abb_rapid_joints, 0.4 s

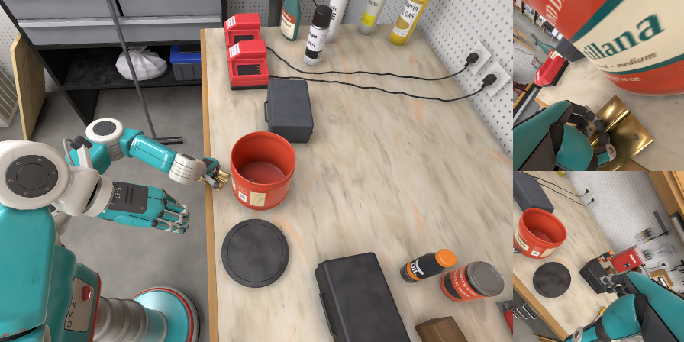R joints 150 -5 -80 52 -80 108 -120, 294 59 345, 0 0 -100, 100 0 0, 63, tips 10 -8 81, 14 69 82, 3 70 83, -8 70 80, -19 69 68. L joints 63 74 -64 111 43 -86 98, 359 320 0, 9 -5 -99, -51 -86 0, 0, tips 12 -22 71, 13 -35 72, 4 -29 48, -7 -27 42, -14 -26 38. Torso joints 351. Camera 397 -106 714, 10 52 -85, 99 -12 4
T_ROB_R: MoveAbsJ [150.4,-5.1,-80.2,51.9,-79.9,107.5,-119.9], vmax, fine, tool0;
T_ROB_R: g_MoveTo 63.4;
T_ROB_R: Set_thumb [9.8,-7.6,81.3];
T_ROB_R: Set_index [13.9,69.4,82.1];
T_ROB_R: Set_middle [2.6,69.8,82.7];
T_ROB_R: Set_ring [-8.3,70.1,80.3];
T_ROB_R: Set_little [-18.6,68.6,67.6];
T_ROB_L: MoveAbsJ [62.6,74.4,-63.8,110.6,42.7,-86.0,98.1], vmax, fine, tool0;
T_ROB_L: g_MoveTo 0.2;
T_ROB_L: Set_thumb [11.5,-21.6,70.8];
T_ROB_L: Set_index [13.1,-34.7,71.9];
T_ROB_L: Set_middle [4.3,-28.6,47.7];
T_ROB_L: Set_ring [-6.7,-27.1,41.7];
T_ROB_L: Set_little [-14.4,-25.9,38.2];
Set_torso [351.4];

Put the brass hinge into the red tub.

T_ROB_L: MoveAbsJ [63.8,74.7,-62.8,111.3,44.0,-87.7,97.1], vmax, fine, tool0;
T_ROB_L: g_MoveTo 0.0;
T_ROB_L: Set_thumb [12.5,-34.1,65.7];
T_ROB_L: Set_index [14.5,-23.5,64.7];
T_ROB_L: Set_middle [4.3,-28.6,44.6];
T_ROB_L: Set_ring [-6.7,-27.1,39.7];
T_ROB_L: Set_little [-13.8,-25.9,35.3];
